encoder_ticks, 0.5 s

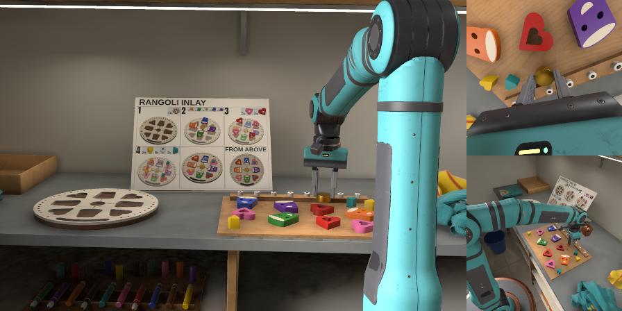R joints -27 -1 113 0 68 17, 564 255 43, 0 0 -100, -17 98 0, 36. Camera -779 -64 404, 90 39 -19, 40 -92 2
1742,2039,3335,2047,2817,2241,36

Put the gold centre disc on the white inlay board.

1596,2042,3303,2047,2846,2387,0
